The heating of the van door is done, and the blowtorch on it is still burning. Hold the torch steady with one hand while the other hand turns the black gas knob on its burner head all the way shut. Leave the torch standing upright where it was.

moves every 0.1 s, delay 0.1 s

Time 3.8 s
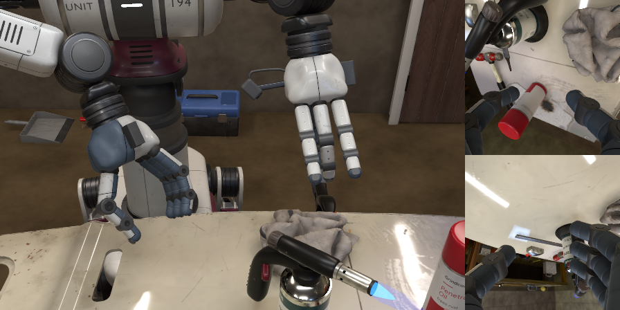C535 R471625389542578453572502569058t500461645i523537646m500537646r477537646e375545409 L527607396515590460508540591049t500535645i523398630m500468646r477398630e498494467

R516511503492496491500e494547493 L477499489498519495500e505499501
R517510502492495491500e495545496 L477499489498519495500e510498500
R517509502492495491500e496545499 L477499488498519495500e512498499
R517507504492496491500e497545501 L478499488498519496500e512499497
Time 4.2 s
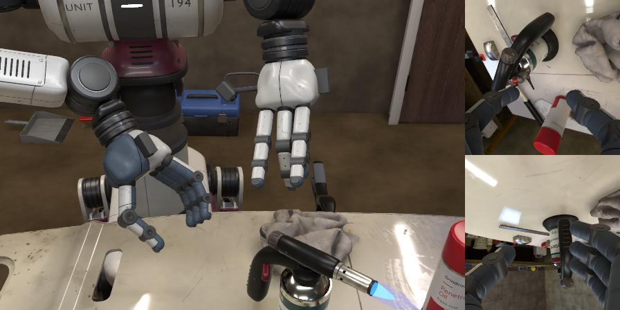C535 R478629390554566448568502573058t500461645i523537646m500537646r477537646e372565405 L518606391510588454536540584049t500535645i523398630m500468646r477398630e498494467

R518506505493496490500e497546503 L478498489498519496500
R516504504493496491500e498541505 L480498490498517496500
R512503503494497492500e498533505 L484499492498514496500
R508502502e499520504 L491499495498509498500
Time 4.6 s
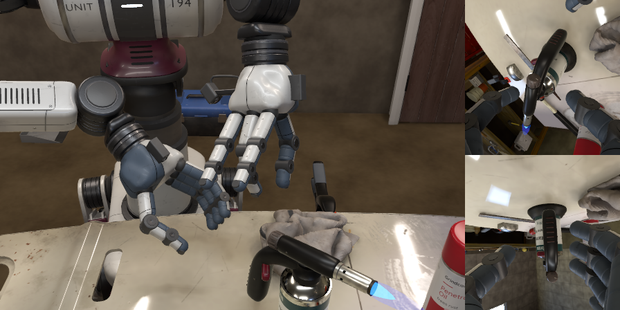C535 R485631392565553445564501577058t500461645i523537646m500537646r477537646e372583406 L509606386503586450559539571049t500535645i523398630m500468646r477398630e501494466

R504501501499499498500e499509502 L496499498
Re499502501
hold
Rt500501500i500499500m500499500r500499500
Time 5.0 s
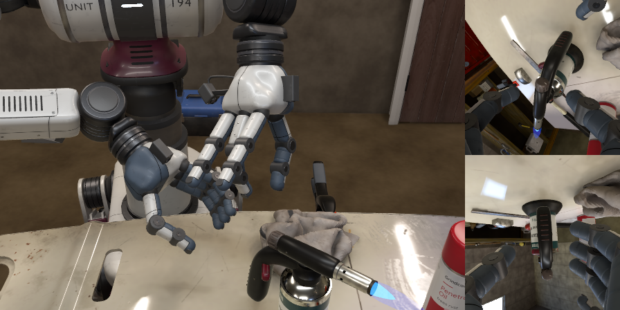C535 R487631392567550445563500578058t500461645i523537646m500537646r477537646e371588407 L507605385501586448563539567049t500535645i523398630m500468646r477398630e504494465

R506504495t500505500i500495500m500495500r500495500e504509501
R516510488e512522503
R525515481t500505500i500495500m500495500r500495500e519534505
R530518478t500504499i500498500m500498500r500498500e523540509
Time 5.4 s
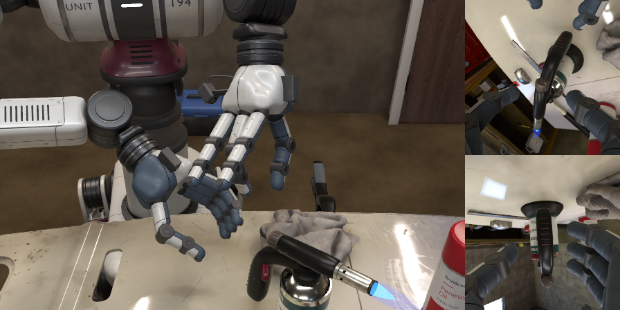C535 R492634389567551445563500578051t500465645i523533646m500533646r477533646e374593408 L507605385501586448563539567049t500535645i523398630m500468646r477398630e504494465

R529518478t500513497i500494499m500494499r500494499e524539511
R525516480499500499500t500505499i500497500m500497500r500497500e523534512
R519514485t500512498i500493499m500493499r500493499e518525509
R513510490t500495502i500502501m500502501r500502501e513513505
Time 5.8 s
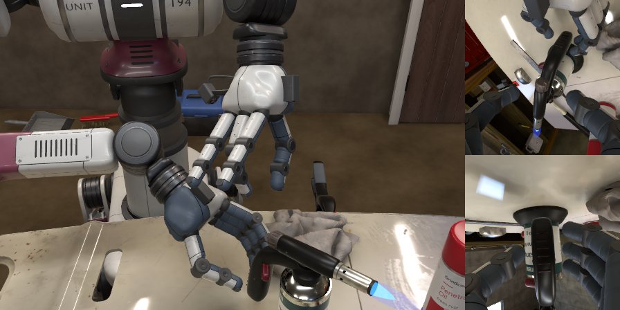C535 R503642380567550446563500578038t500473644i523529646m500529646r477529646e383608412 L507605385501586448563539567049t500535645i523398630m500468646r477398630e504494465

R507505494
L500500500
R501500500t500496500
hold
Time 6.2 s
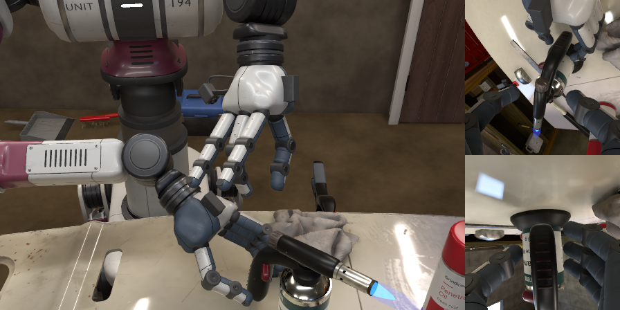C535 R506644378567550445563500578044t500469645i523530647m500530647r477530647e387611413 L507605385501586448563539567049t500535645i523398630m500468646r477398630e504494465

Rt500502500i500498500m500498500r500498500
Rt500510500i500490500m500490500r500490500 L501501499
Rt500512500i500487500m500487500r500487500 L502503498499500501500
Rt500512500i500487500m500487500r500487500 L504506496497501503500
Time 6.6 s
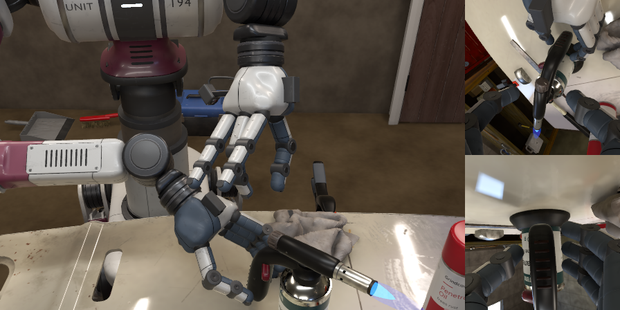C535 R506643378567550445563500578036t500472645i523526647m500526647r477526647e387611413 L507606385501586448563540567049t500535645i523398630m500468646r477398630e504494465

Rt500507500i500495500m500495500r500495500 L505507496496501504500
Rt500508497i500496498m500496498r500496498 L505508495496501504500
Rt500517492i500492496m500491496r500493496 L504508495496501503500
Rt500527487i500486495m500485494r500487495 L504507495496500503500
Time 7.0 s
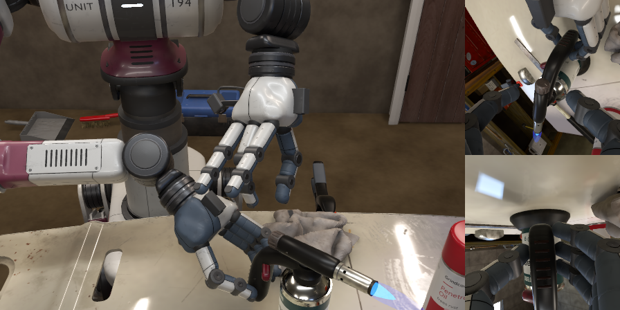C535 R506644378567550445563500577023t500479645i523518647m500519647r477518647e387611413 L509609383496583444562546563049t500535645i523398630m500468646r477398630e518495461

Ri500487495r500487495 L505506496497500503500
Ri500486495m500484494r500486495 L503504498498500502500
Rt500525488 L501501499
hold
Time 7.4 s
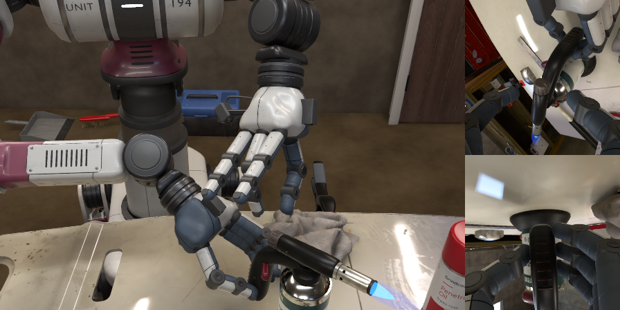C535 R506644378567550445563500578020t500481644i523518646m500519646r477517646e387611413 L510611381493580441560551562049t500535645i523398630m500468646r477398630e529499459

hold
L501504497498501501500t500495500m500505500
L502509494497501502500
L503511492497501503500
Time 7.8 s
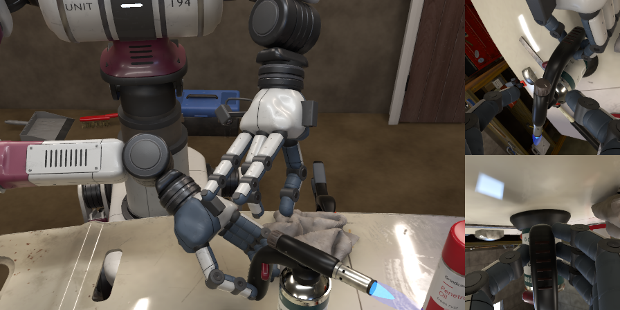C535 R506644378567550445563500577020t500481644i523518646m500519646r477517646e387611413 L510612381492579439560552560046t500533645i523398630m500469646r477398630e532500458

L502509491497501503500t500495500m500505500
L501508492497500503500t500495500m500505500
L502507494497500503500
L502505496497500502500t500495500m500505500
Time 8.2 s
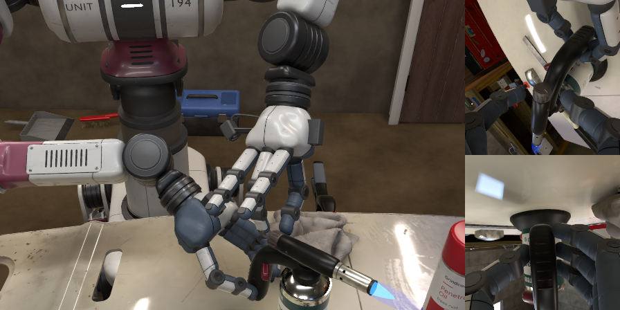C535 R506644378567550445563500578020t500481644i523518646m500519646r477517646e387611413 L511616377488576436558557558035t500528645i523398630m500475646r477398630e542506454

L501503497t500495500m500504500
L499502498499500501500m500504500
L499501498t500496500m500504500
Lt500496500m500504500
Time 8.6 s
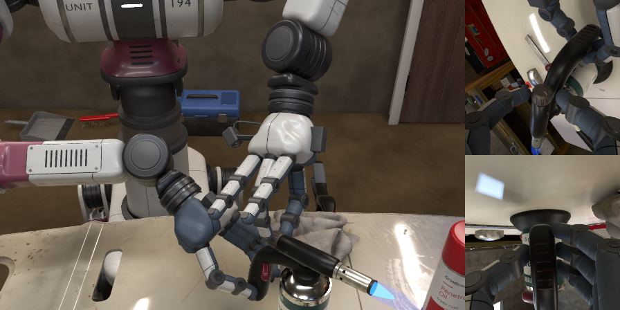C535 R506644378567550445563500578020t500481644i523518646m500519646r477517646e387611413 L511617376487574434557560556026t500523645i523398630m500480646r477398630e546510453

L501501499t500496500m500504500
L500501500t500496500m500504500e506503500
Lt500496500m500499500e505503500
Lt500496500m500499500
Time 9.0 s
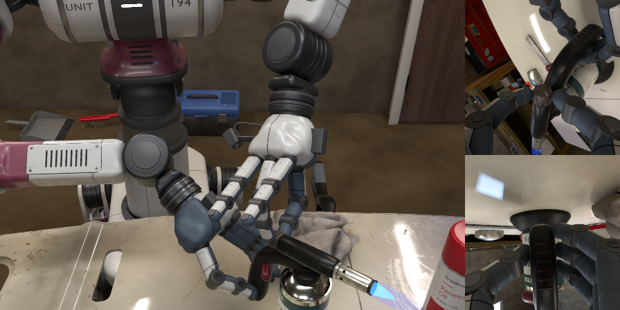C535 R506644378567550445563500578020t500481644i523518646m500519646r477517646e387611413 L511617375487574434557560556019t500519645i523398630m500483647r477398630e548510452

Lt500496499m500510497
Lt500486494i500503502m500526488r500503502
Lt500477488i500506505m500538478r500506505e488494499
L500500500t500475486i500506505m500539476r500506505e476489498
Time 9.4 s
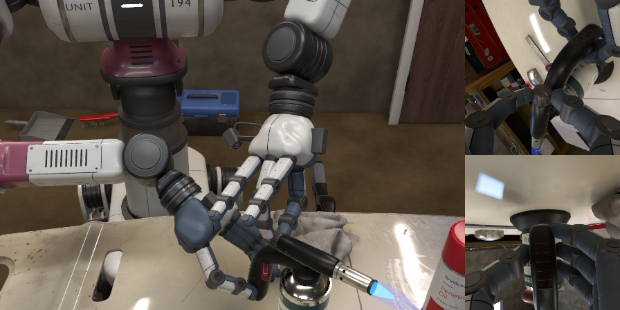C535 R506644378567550445563500578020t500481644i523518646m500519646r477517646e387611413 L511617375487574434557560556015t500517645i523400631m500484646r477400631e548511452

Ri500486495r500488496 Lt500475487i500506505r500506505e471489497
L500500500t500477489i500506505m500535480r500506505e472490498
Lt500483493i500507505m500528487r500507505e472491498
L500500500500500500500t500489496i500507505m500519492r500507505e472493497
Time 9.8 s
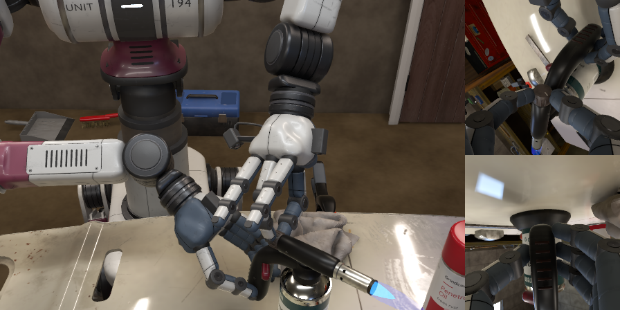C535 R506644378567550445563500578020t500481644i523518646m500519646r477517646e387611413 L511617375486574434557560556013t500516644i523406637m500485646r477406637e538506451

Lt500490496m500519493e472494497
Li500504502r500504502e470495497
Li500501500m500519492r500501500e468497497
Lt500488495m500521491e466498497
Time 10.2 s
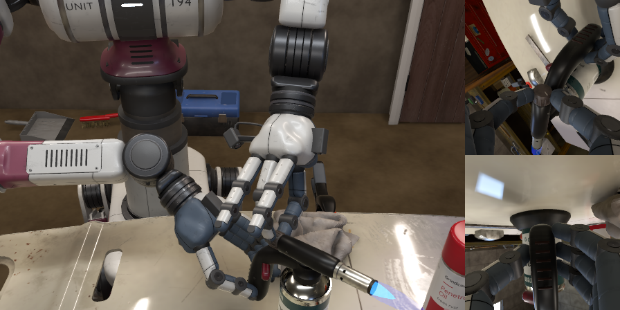C535 R506644378567550445563500578020t500481644i523518646m500519646r477517646e387611413 L512617375486574434558560556015t500517644i523413641m500485646r477413641e526504450

Li500503502r500503502e464500497
L499500500501500500500t500485493i500505503m500525488r500505503e473500499
L499500500502500499500t500489495m500519492e487500500
L499500499505499495500i500502501r500502501e492498503
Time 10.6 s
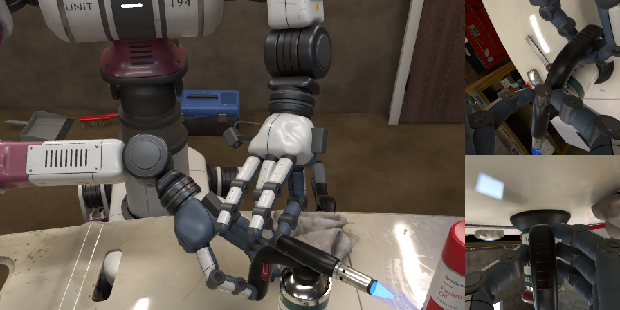C535 R506644378567550445563500578020t500481644i523518646m500519646r477517646e387611413 L511617375487575435558559556014t500517644i523416643m500485646r477416643e513503449

L498500499509498491500i500501500r500501500
L497499498513498489500i500501500r500501500
L498499498514498487500t500485494i500501500m500521491r500501500
L499499498515498487500t500481492i500503501m500524489r500503501
